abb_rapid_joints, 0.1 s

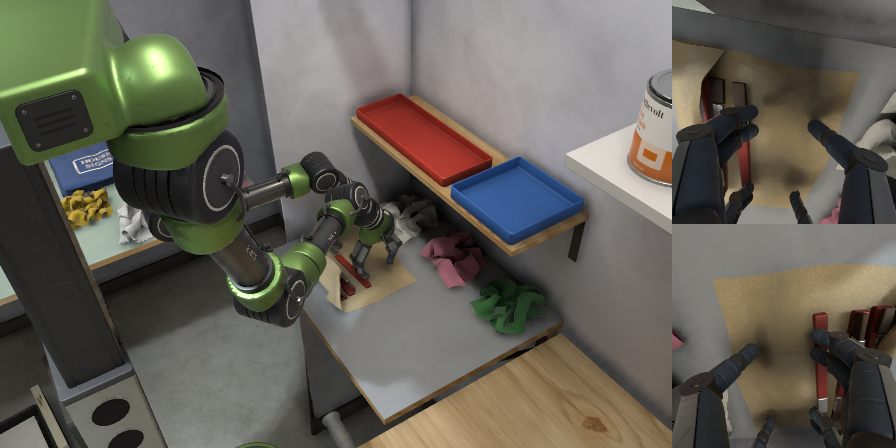R joints -37 16 72 -27 -57 -135, 532 65 929, -2 0 -100, -100 0 2, 57, tips 0 -37 145, 12 37 147, -12 36 146. L joints -4 1 91 -6 -53 -171, 532 196 928, -2 0 -100, 100 5 -2, 54, tips 0 35 145, 12 -36 146, -12 -36 146. Torso joints 816. Base. Camera -50 -884 1997, 35 68 -64, 86 -50 -7
T_ROB_R: MoveAbsJ [-36.7,15.6,71.8,-26.8,-57.3,-134.7], vmax, fine, tool0;
T_ROB_R: g_MoveTo 56.5;
T_ROB_R: Set_thumb [0.0,-36.8,145.3];
T_ROB_R: Set_index [11.5,37.2,146.7];
T_ROB_R: Set_middle [-11.5,36.5,146.4];
T_ROB_L: MoveAbsJ [-4.3,0.6,90.9,-5.8,-52.7,-170.6], vmax, fine, tool0;
T_ROB_L: g_MoveTo 53.9;
T_ROB_L: Set_thumb [0.0,35.2,145.0];
T_ROB_L: Set_index [11.5,-36.1,146.3];
T_ROB_L: Set_middle [-11.5,-35.6,146.0];
Set_torso [815.9];
Set_base [0.0,0.0,0.0];

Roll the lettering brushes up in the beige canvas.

T_ROB_R: MoveAbsJ [-36.5,16.1,70.2,-26.5,-56.6,-134.6], vmax, fine, tool0;
T_ROB_R: g_MoveTo 58.8;
T_ROB_R: Set_thumb [0.0,-38.9,145.2];
T_ROB_R: Set_index [11.5,37.6,146.8];
T_ROB_R: Set_middle [-11.5,36.9,146.6];
T_ROB_L: MoveAbsJ [-4.3,1.1,89.3,-5.8,-52.5,-170.6], vmax, fine, tool0;
T_ROB_L: g_MoveTo 58.2;
T_ROB_L: Set_thumb [0.0,38.1,145.2];
T_ROB_L: Set_index [11.5,-38.0,146.5];
T_ROB_L: Set_middle [-11.5,-37.6,146.2];
Set_base [0.1,-0.1,0.0];
